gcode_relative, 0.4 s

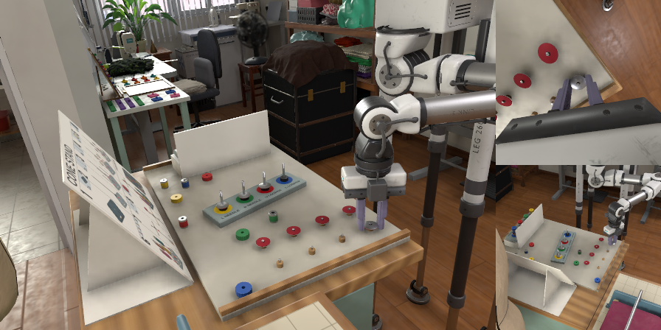R 537 196 29, 0 0 -100, -84 54 0, 27. Base. Camera 1040 666 501, -41 -80 -44, -86 50 -10

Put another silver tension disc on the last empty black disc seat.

G91 G1 X0.8 Y-6.7 Z14.6 A0.0 B0.0 C0.0 S0.8
